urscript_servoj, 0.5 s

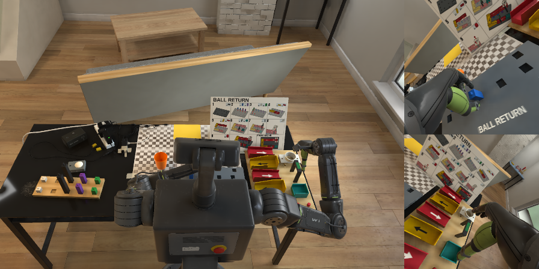R joints 1 56 29 112 61 -91 3, 403 -473 222, -2 0 -100, 100 1 -2, 96, tips 15 -12 123, 21 106 124, 4 106 125, -13 107 122, -28 104 102. L joints 45 6 -71 96 10 -94 70, 454 -54 57, -2 3 -100, -100 0 2, 20, tips 15 -23 124, 16 -72 126, 6 -44 73, -10 -41 63, -22 -40 58. Torso joints 383. Base. Camera -448 56 1247, 70 -6 -71, -4 -100 5
servoj([0.0218, 0.9751, 0.5075, 1.9575, 1.0640, -1.5887, 0.0544]) # right
rq_move(0) # right
set_thumb([0.015, -0.012, 0.123]) # right
set_index([0.021, 0.106, 0.124]) # right
set_middle([0.004, 0.106, 0.125]) # right
set_ring([-0.013, 0.107, 0.122]) # right
set_little([-0.028, 0.104, 0.102]) # right
servoj([0.7857, 0.1068, -1.2333, 1.6686, 0.1823, -1.6403, 1.2266]) # left
rq_move(202) # left
set_thumb([0.015, -0.023, 0.124]) # left
set_index([0.016, -0.072, 0.126]) # left
set_middle([0.006, -0.044, 0.073]) # left
set_ring([-0.010, -0.041, 0.063]) # left
set_little([-0.022, -0.040, 0.058]) # left
set_torso([0.383])
set_base([0.000, 0.000, 0.0000])

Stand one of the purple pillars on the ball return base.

servoj([0.0223, 0.9755, 0.5071, 1.9597, 1.0638, -1.5897, 0.0565]) # right
servoj([0.8161, 0.2016, -1.1359, 1.8797, 0.2314, -1.8633, 1.2739]) # left
set_index([0.016, -0.071, 0.126]) # left
set_middle([0.006, -0.044, 0.074]) # left
set_ring([-0.010, -0.040, 0.066]) # left
set_little([-0.021, -0.040, 0.059]) # left
set_base([0.000, 0.000, 0.0004])
